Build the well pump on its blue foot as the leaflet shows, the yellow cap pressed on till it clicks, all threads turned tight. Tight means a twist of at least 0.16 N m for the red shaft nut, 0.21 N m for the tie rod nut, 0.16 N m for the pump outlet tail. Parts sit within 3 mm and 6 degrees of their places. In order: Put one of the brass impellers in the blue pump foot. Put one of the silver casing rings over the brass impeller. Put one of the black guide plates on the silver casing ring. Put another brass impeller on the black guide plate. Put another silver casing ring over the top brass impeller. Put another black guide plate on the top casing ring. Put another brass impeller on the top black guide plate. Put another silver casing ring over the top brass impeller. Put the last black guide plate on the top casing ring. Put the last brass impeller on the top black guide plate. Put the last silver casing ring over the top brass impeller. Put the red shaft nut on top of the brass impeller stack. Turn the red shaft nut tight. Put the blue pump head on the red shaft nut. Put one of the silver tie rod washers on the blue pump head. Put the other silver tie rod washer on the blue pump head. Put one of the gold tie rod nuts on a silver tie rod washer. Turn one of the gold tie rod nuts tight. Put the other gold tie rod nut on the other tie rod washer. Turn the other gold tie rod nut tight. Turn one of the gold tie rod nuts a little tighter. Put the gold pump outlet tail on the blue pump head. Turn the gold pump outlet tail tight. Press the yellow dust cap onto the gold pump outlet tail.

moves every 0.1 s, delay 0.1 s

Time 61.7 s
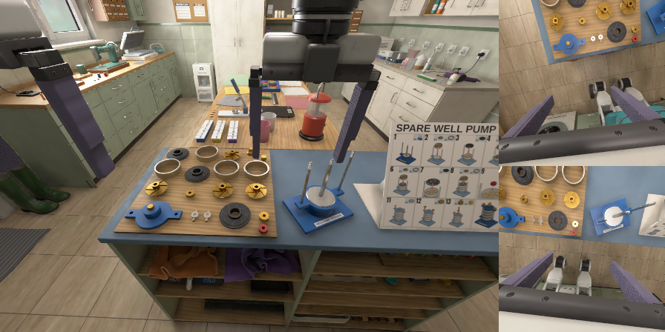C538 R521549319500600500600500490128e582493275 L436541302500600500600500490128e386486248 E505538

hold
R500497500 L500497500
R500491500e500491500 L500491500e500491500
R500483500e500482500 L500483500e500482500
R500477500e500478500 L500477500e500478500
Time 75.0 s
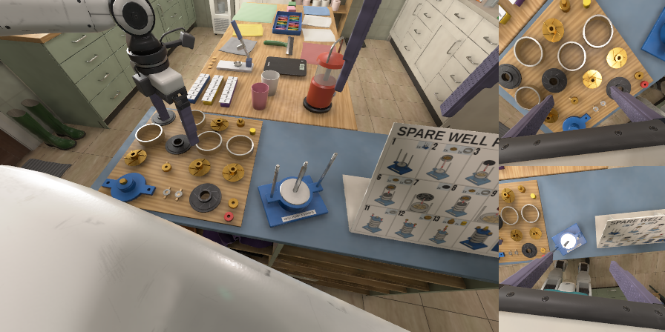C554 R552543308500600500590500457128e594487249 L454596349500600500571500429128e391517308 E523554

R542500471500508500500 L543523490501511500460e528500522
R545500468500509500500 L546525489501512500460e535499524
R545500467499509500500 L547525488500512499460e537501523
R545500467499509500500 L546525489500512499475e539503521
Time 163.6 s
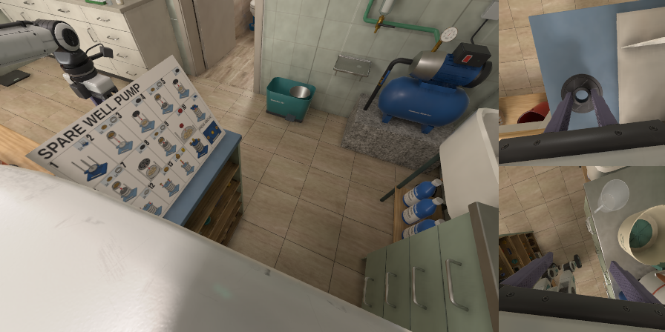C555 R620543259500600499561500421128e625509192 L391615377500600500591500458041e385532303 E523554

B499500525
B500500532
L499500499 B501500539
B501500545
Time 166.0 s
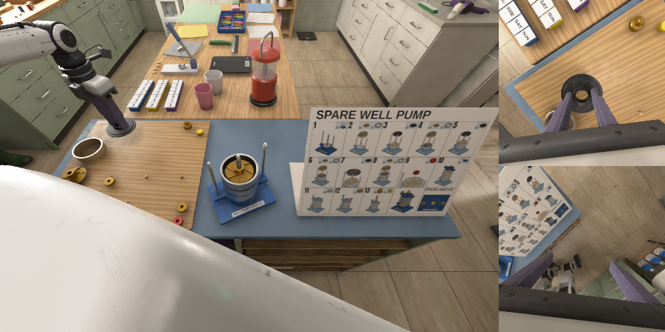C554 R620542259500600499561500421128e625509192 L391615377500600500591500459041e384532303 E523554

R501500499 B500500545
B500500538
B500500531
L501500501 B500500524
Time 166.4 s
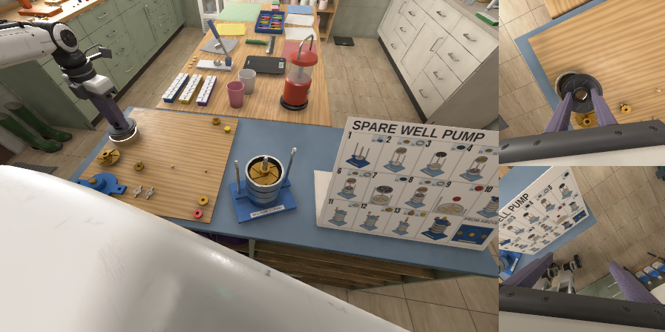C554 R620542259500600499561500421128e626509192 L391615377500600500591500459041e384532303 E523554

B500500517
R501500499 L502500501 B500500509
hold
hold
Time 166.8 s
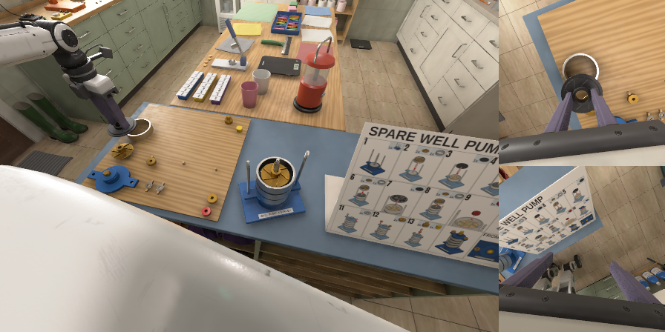C554 R620542259500600500561500421128e626509192 L392615377500600500591500459041e385532303 E523554

L499499500500501500500
L499500500
L500500500500500500500
hold
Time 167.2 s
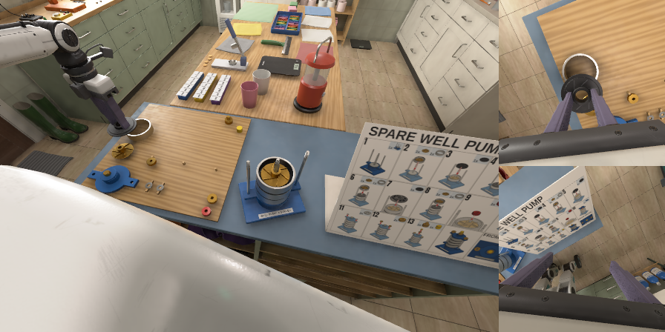C554 R620542259500600500561500421128e626509192 L392615377500600500591500458041e385532304 E523554

hold
L505498497
L513496494
L525492488
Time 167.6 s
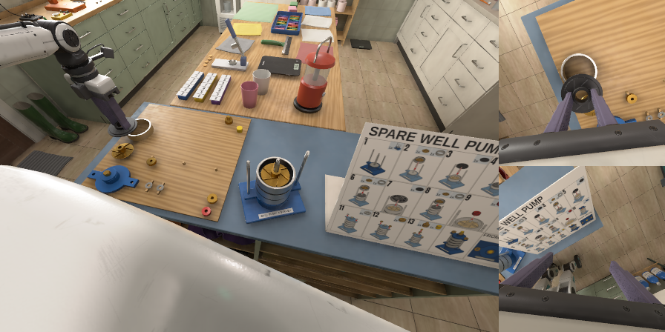C554 R620542259500600500561500421128e626509192 L393615376500600500591500459041e384532303 E523554

L535488483
L541485480
L545484479
L547483478
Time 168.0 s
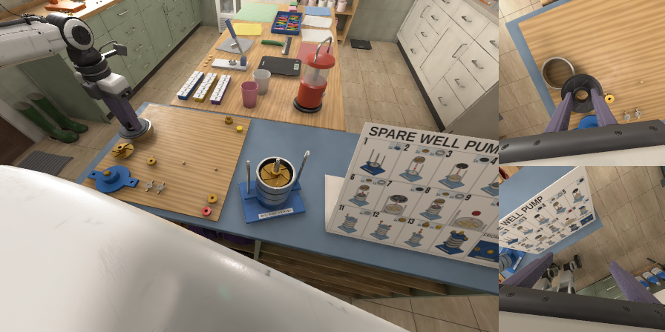C554 R620542259500600500561500421128e626509192 L409609369500600501591501459041e381532299 E523554

L547482477
L547482478e504493504
L546482478e507490508
L546480478
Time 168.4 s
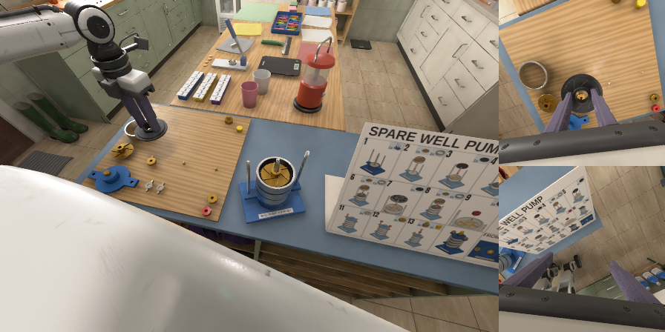C554 R620542259500600500561500421128e626509192 L429601359500600501591501459041e381530300 E523554

L545479478
L545478479
L545478480
L545478479
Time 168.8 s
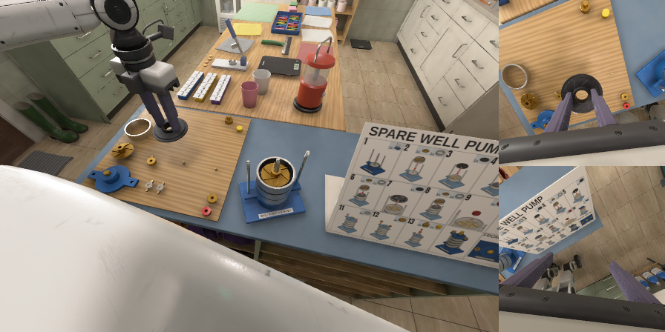C554 R620542259500600500561500421128e626509192 L449592349500600501591501459041e386526305 E523554

L546479478e523484518
L546481478e526481518
L546482478e530481518
L547485478e534483518
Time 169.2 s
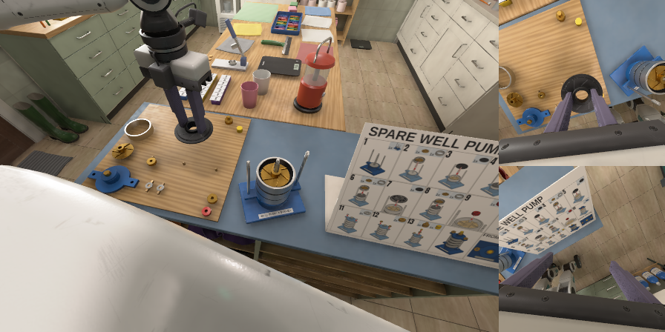C554 R620543259500600500561500421128e626509192 L469583339500600501591501459041e397519313 E523554

L548487478e536485517
L548489478e539485515
L548492478e542485513
L549494477e543486511
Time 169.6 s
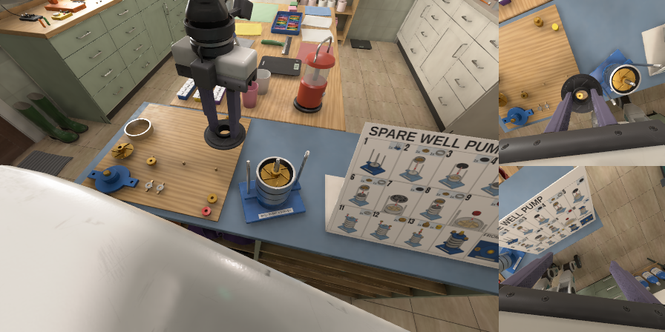C554 R620542259500600500561500421128e626509192 L490578329500600501591501459041e413511320 E523554

L548496477
L545498479
L540499481
L529500486
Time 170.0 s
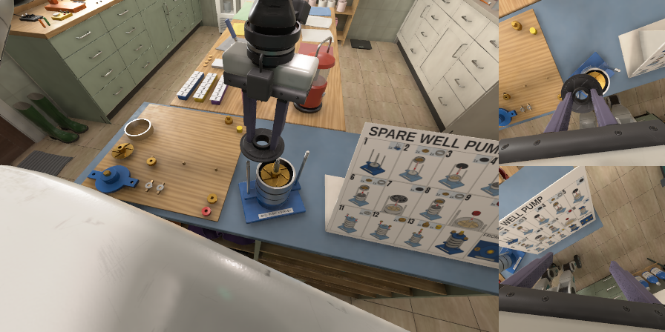C554 R620542259500600500561500421128e625509192 L510576319499600500591501459041e433506324 E523554

L518500492
L508500497
hold
hold
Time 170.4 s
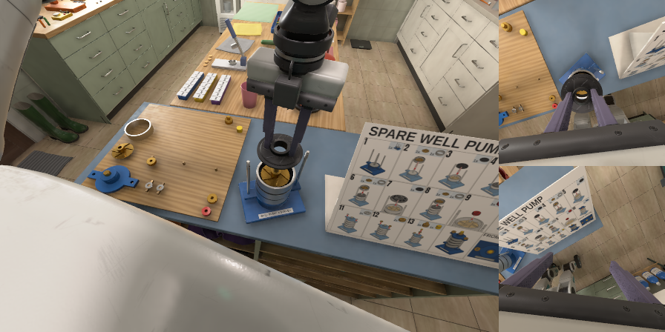C554 R620542259500600500561500421128e626509192 L517576316500600500591500459041e442506324 E523554

L500507500
L501515500e502503501
L500527501e503508503
L500535501e503514505
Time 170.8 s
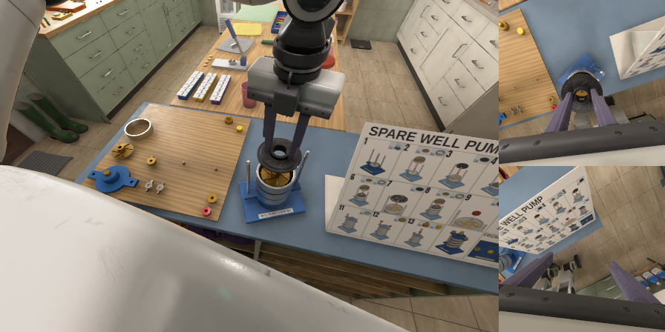C554 R620542259500600500561500421128e626509192 L517581316500600500591500459041e443507324 E523554

L500534500
L500525500
L500517500
L500512500
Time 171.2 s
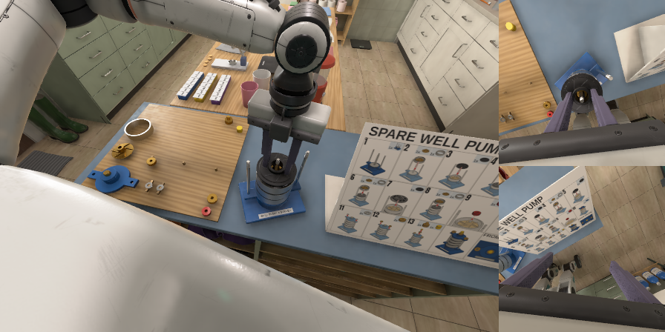C554 R620542259500600500561500421128e626509192 L517594316500600500591500459041e444513326 E523554

L500506500
hold
hold
L500500500
hold
hold
hold
L500500500500500500515
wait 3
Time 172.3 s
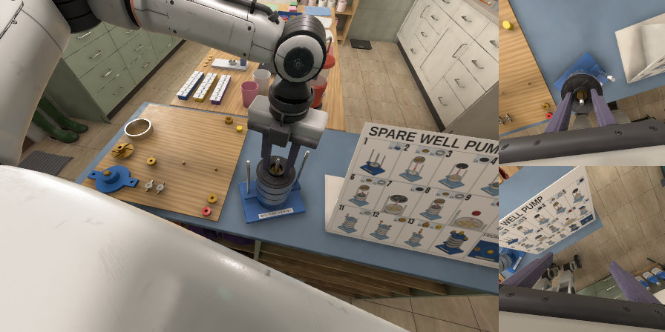C554 R620542259500600500561500421128e626509192 L517596316500600500591500458041e444514327 E523554

hold
hold
L500498500
L500492500
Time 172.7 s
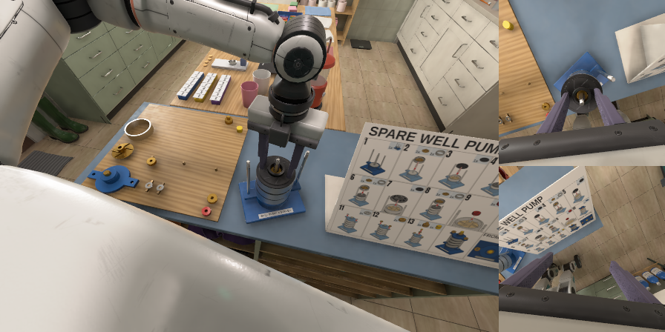C554 R620542259500600500561500421128e626509192 L517596316500600500591500458056e444514327 E523554

L500483500500499500500
L500470500
L499465501
L496469502
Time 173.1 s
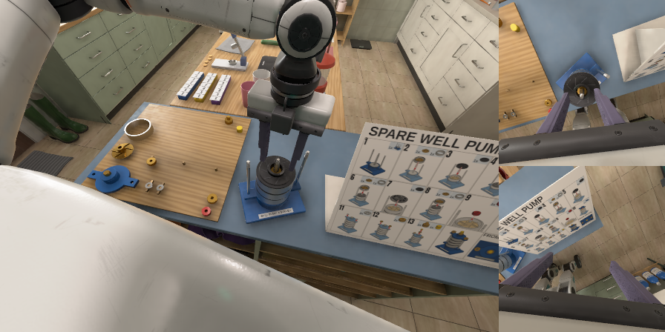C554 R620542259500600500561500421128e626509192 L517586316500600500591500459056e443511326 E523554

L489481505500500500483
L477497512e476499498
L466509517e466505498
L458515521499499500500e459511497
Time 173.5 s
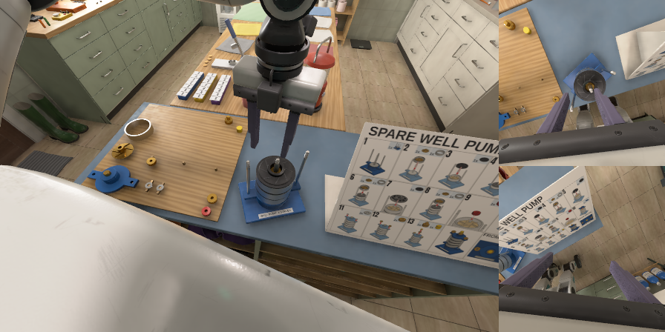C554 R620543259500600500561500421128e625509192 L510581320500600500591500459056e437508325 E523554

L455517522499498501500
L454517523500498501500
L453516523
L453516523
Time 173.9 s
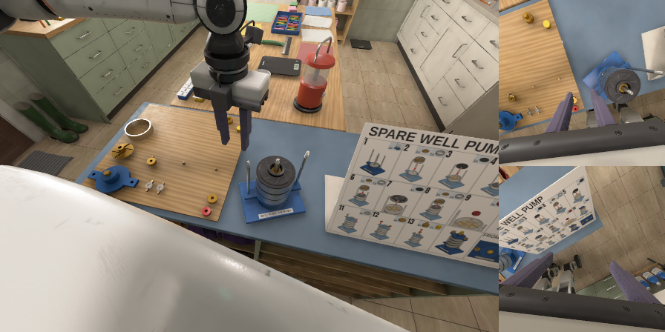C554 R620543259500600500561500421128e626509192 L490588330500600500592499461039e418514323 E523554

L454516523501499501500e463512484
L454516523501498501500e467512483
L454516523e469513482
L454517523500499500500e473513482
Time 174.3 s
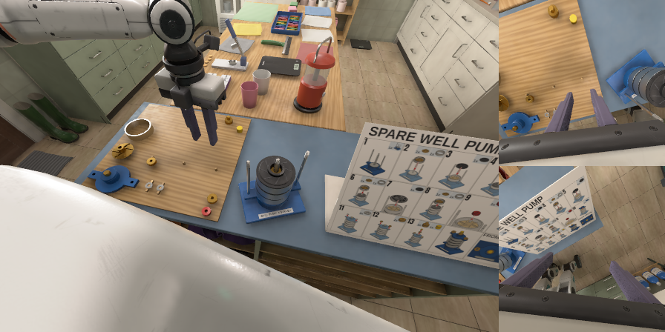C554 R620543259500600500561500421128e626509192 L470595340500600500593500463039e401520316 E523554

L454516523500498500500
L454515523
L454516523500499501500
L454516523500499501500
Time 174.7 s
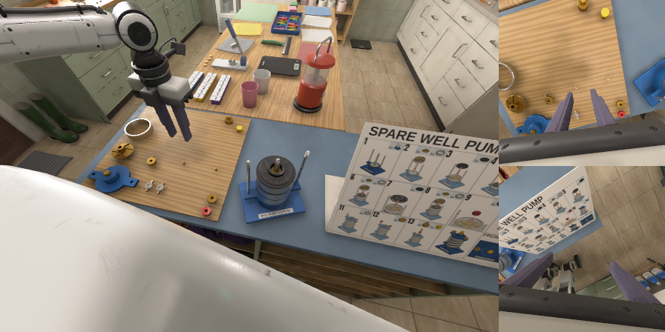C554 R620542259500600500561500421128e626509192 L450602351501600500594499465039e389526308 E523554

L454516524
L454516523501498501500
L454516523e494503493
L454516523501499500500e496501495
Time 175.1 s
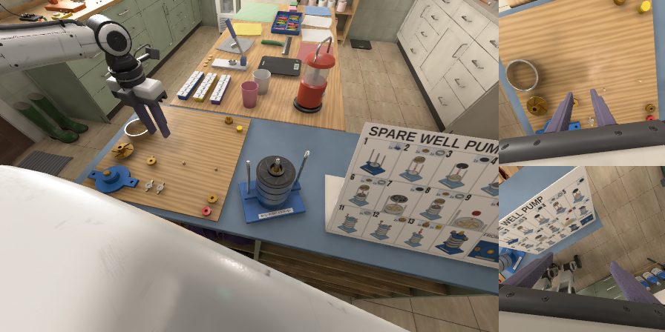C554 R620542259500600500561500421128e626509192 L429610361500600499594500467039e384530303 E523554

L455515523501499500500
L458514521
L465512518500499501500
L477508513
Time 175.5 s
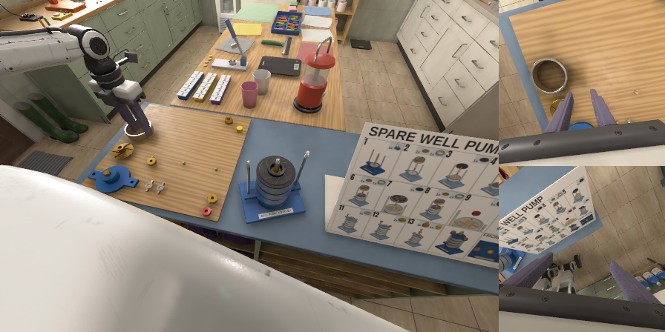C554 R620543259500600500561500421128e626509192 L410616371501600500595499468039e384532302 E523554

L487505507
L495502503
L499500501501499500500
hold
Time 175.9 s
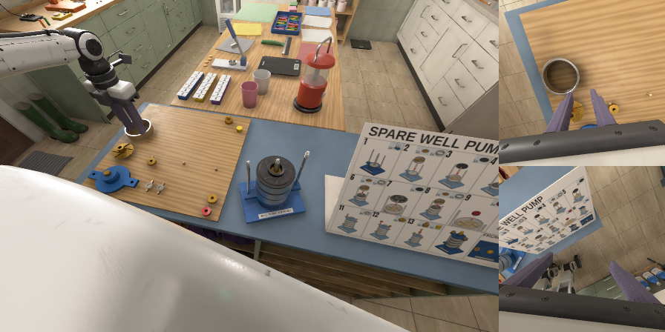C554 R620543259500600500561500421128e626509192 L405618374500600500595500468039e385532304 E523554

hold
L500500500 B500500503
B500500515
B500500529
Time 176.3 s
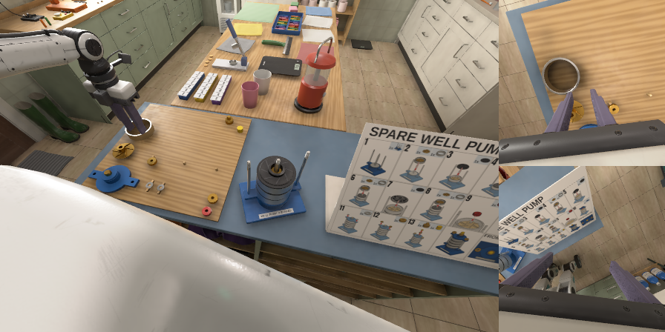C554 R620543259500600500561500421128e625509191 L405618374500600500595500469039e385532304 E523554

R499500501 L498501499 B500500533
B500500524
hold
R501500499 L502499501
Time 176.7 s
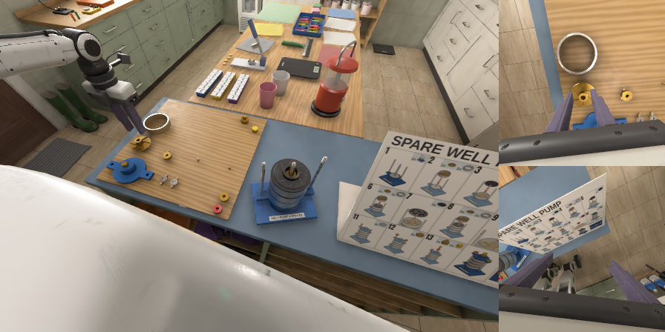C554 R620542259500600500561500421128e626509192 L405618373500600500595500469039e385532304 E523554

R501500499 L502499501
hold
hold
L498505494
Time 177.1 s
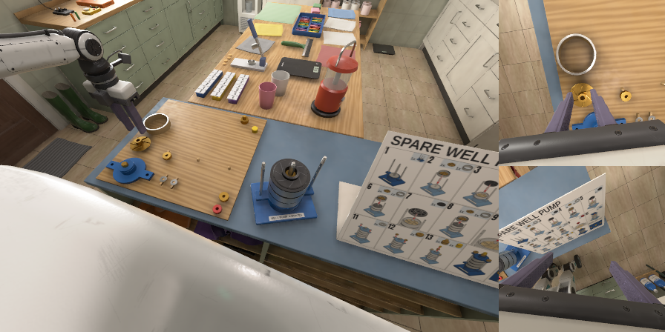C554 R620543259500600500561500421128e626509192 L405618374500600500595500469039e385532304 E523554

L496510489
L496517489
L497521492
L499519496
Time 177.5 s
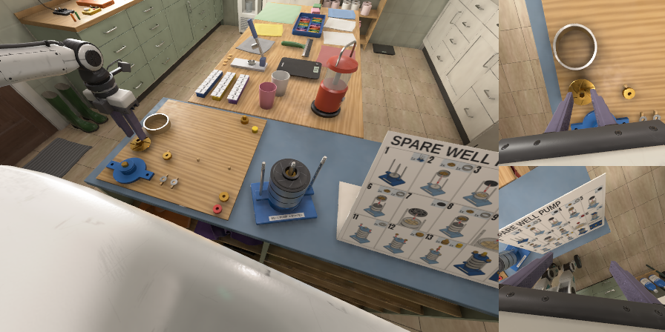C554 R620542259500600500561500421128e626509192 L404623370500600500595500469039e383534302 E523554

L500513499
L500506500
hold
hold
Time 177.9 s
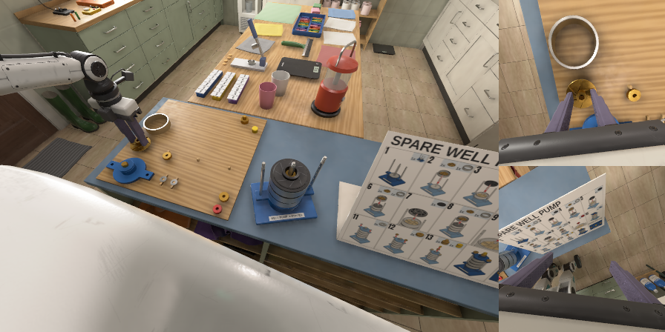C554 R620543259500600500561500421128e626509192 L404628369500600500595500469039e383535302 E523554

L500500500500500500474
hold
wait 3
L500500500
hold
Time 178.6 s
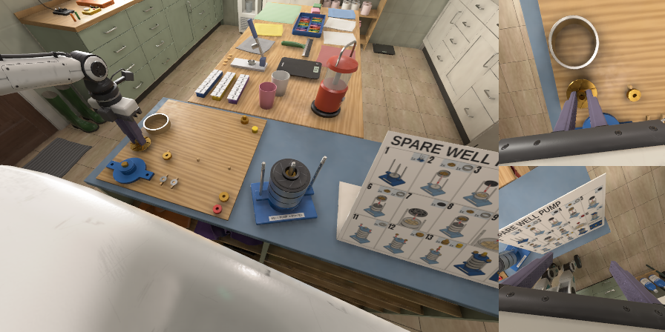C554 R620543259500600500561500421128e626509192 L404628369500600500595500469021e383535302 E523554

hold
L500494500
L500485500
L502472500
L505463498
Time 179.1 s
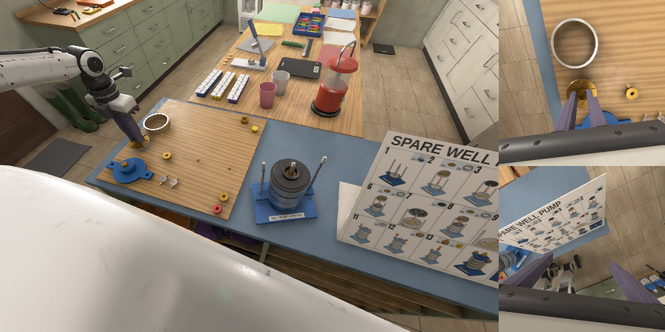C554 R620542259500600500561500421128e626509192 L404624369500600500595500469021e382534301 E523554

L516466492500502500500
L530473487500504500500
L540479483499505500500
L545482480499506500500
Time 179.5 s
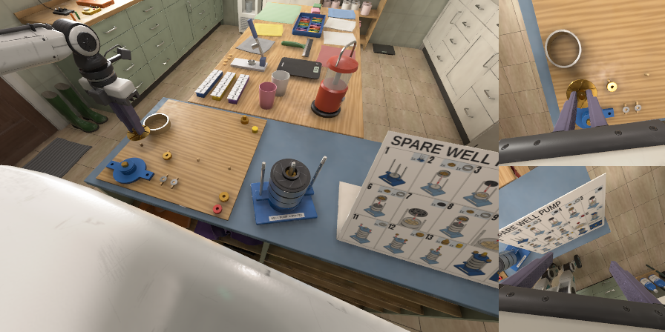C554 R620542259500600500561500421128e626509192 L413610365500600501594500465021e380533298 E523554

L547483479499507500500e505493505
L546482480500507500500e507492509
L546481480500507499500e509490510
L546481479499507499500e511492513
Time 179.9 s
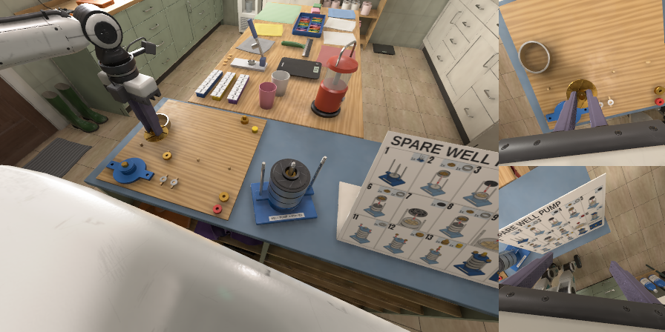C554 R620543259500600500561500421128e626509192 L433603356499600501590501456021e382530300 E523554

L546479480499507499500e514491515
L546480480499507500500e517488517
L545478480500507500500
L545477480500508499500
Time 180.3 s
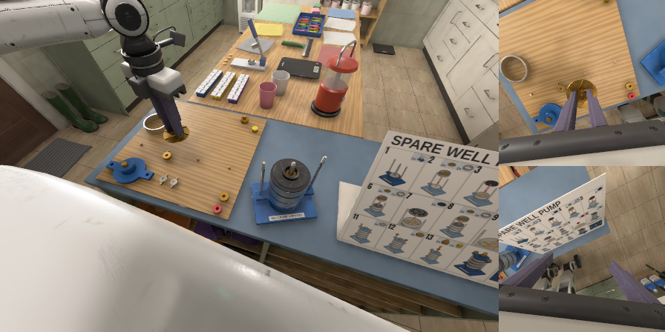C554 R620542259500600500561500421128e626509192 L453594347499600500584501446021e388525307 E523554

L545477480499508499500
L545477481499507500500
L546479481500507500500e532481518
L546482480500507499500e534481516
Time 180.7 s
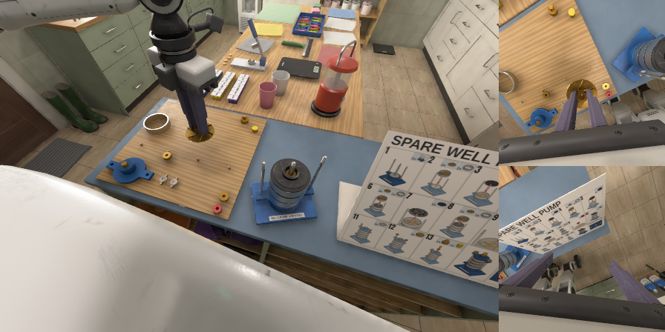C554 R620542259500600500561500421128e626509192 L473584338499600500578501437021e400519315 E523554

L546484479500507499500e537483515
L547486479500507499500e541486514
L548489479500507499500e544487512
L549491479500507500500e545488510
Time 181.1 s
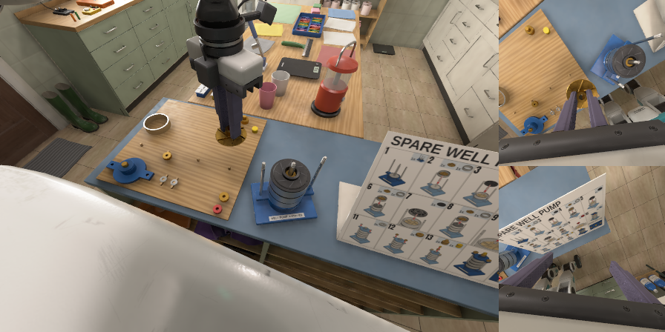C554 R620543259500600500561500421128e626509192 L493577328500600500571501429021e416512321 E523554

L549493478500507499500e547489507
L548495479500507499500e547492504
L545497480500506499500e545494501
L540498482500506499500e540496499
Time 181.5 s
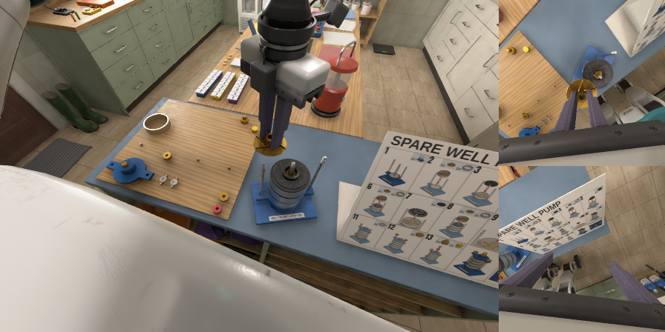C554 R620543259500600500561500421128e626509192 L515575318499600500563501422021e437507324 E523554

L529499488500504499500e529498498
L517500493500502500500
L507500497
L502500499500501499500
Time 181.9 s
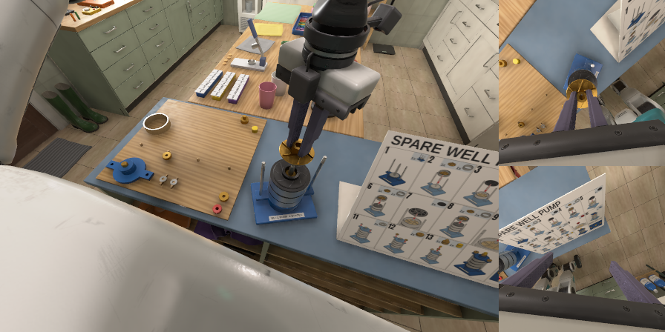C554 R620542259500600500561500421128e625509192 L526574313499600500559501419021e451506324 E523554

hold
hold
L499505500
L499513500
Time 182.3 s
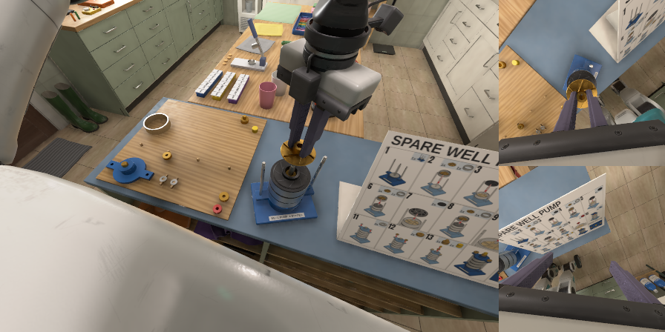C554 R620542259500600500561500421128e626509192 L526575313500600500558500419021e451506324 E523554

L499524500
L500531500
L500528500
L500521500
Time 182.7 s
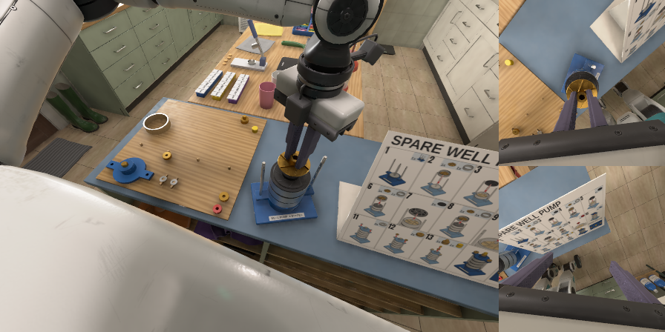C554 R620542259500600500561500421128e626509192 L526586313500600500558500419021e452510325 E523554

L500515500e502504501
L500510500
hold
L500501500
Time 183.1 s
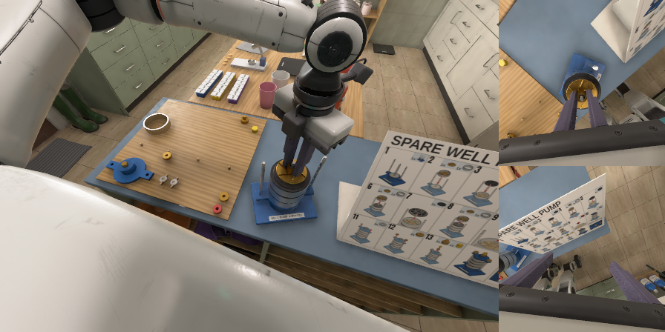C554 R620542259500600500561500421128e626509192 L526592313500600500558500419021e452513326 E523554

hold
hold
L500501500500500501516
hold
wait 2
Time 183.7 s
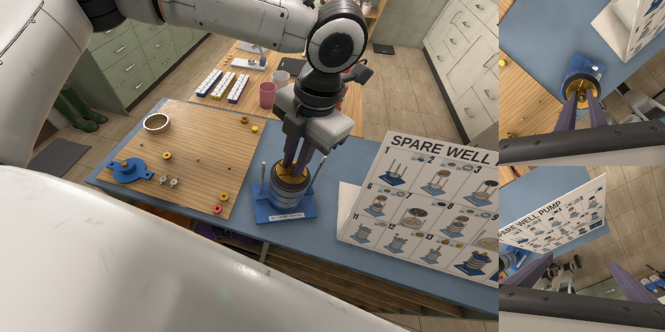C554 R620542259500600500561500421128e626509192 L526592313500600500558501419031e453514326 E523554

L500496500
L500490500
L500481500
L500472500
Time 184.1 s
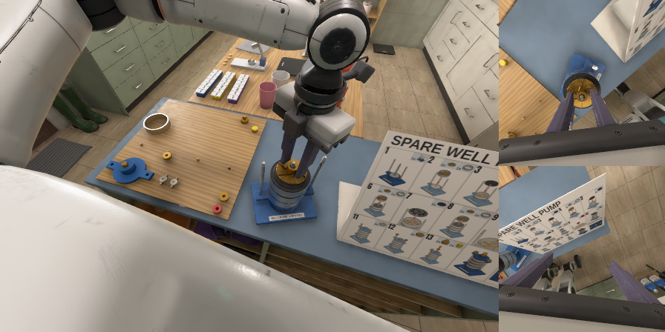C554 R620542259500600500561500421128e626509192 L526590313500600500558501419037e452513326 E523554

L496473503
L489484507
L480496515499500500540
L470506522499500500540e468504502
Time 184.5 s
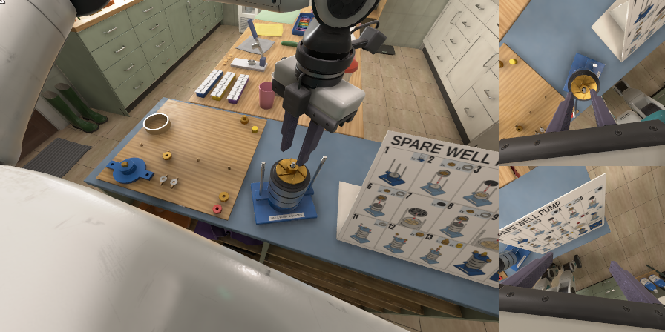C554 R620542259500600500561500421128e625509192 L523580315500600501558501419037e449509325 E523554

L463513527500500500540e463506501
L461514530500500500540
L460515531500500500540
L459515532500500501540
